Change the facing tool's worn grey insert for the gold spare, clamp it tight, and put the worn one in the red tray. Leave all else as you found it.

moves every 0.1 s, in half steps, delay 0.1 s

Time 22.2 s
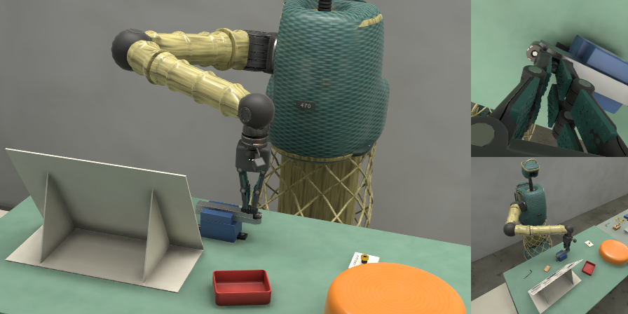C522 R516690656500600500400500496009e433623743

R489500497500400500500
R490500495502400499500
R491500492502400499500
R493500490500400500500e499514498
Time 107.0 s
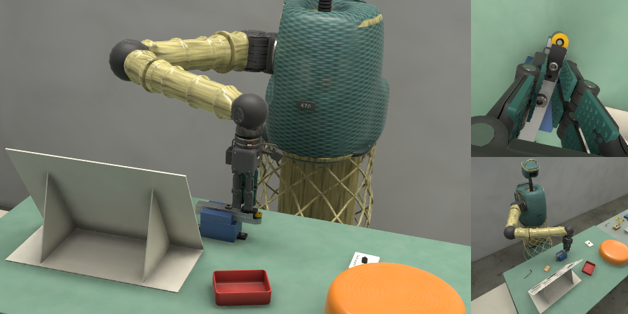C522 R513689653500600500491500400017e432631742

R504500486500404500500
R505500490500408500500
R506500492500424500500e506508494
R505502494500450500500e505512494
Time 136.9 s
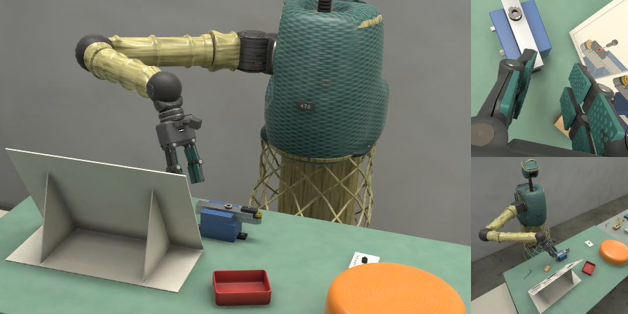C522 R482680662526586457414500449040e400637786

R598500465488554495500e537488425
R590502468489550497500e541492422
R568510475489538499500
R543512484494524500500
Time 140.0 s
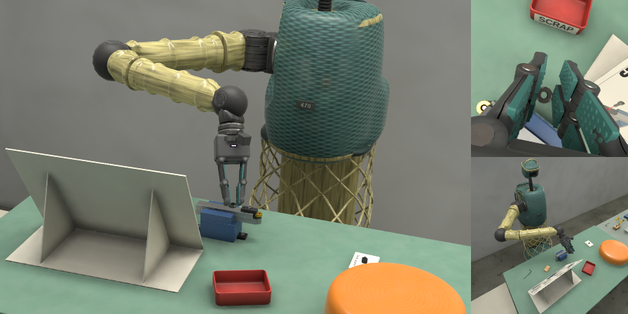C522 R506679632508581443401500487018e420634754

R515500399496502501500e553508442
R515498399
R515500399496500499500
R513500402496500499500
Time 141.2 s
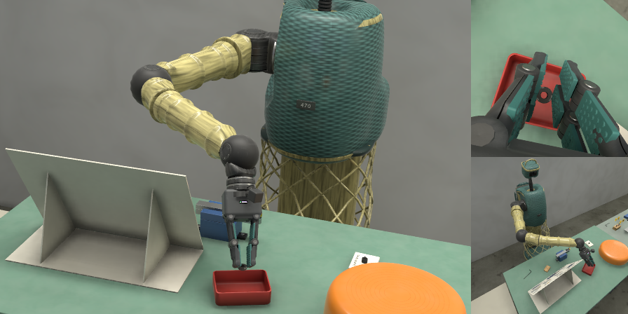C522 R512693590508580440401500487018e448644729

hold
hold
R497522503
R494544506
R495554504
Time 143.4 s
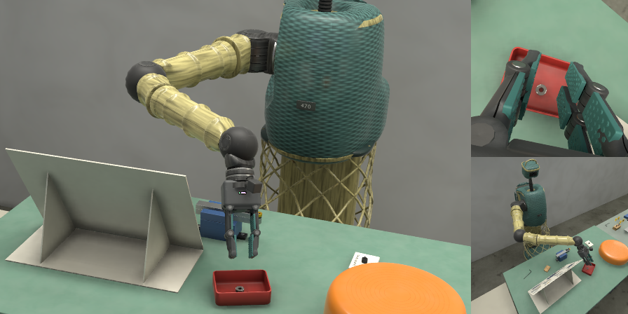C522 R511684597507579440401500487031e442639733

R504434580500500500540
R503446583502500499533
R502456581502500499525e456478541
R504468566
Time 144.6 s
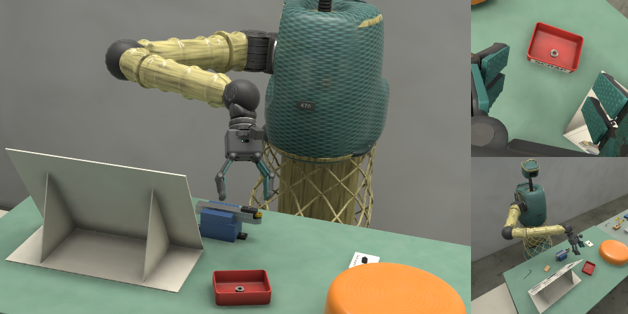C522 R512669620508579440401500487090e428630745

hold
hold
hold
hold
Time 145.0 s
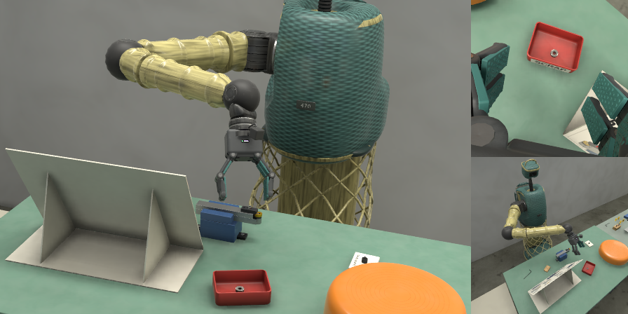C522 R512669620508579440401500487090e429630745

done
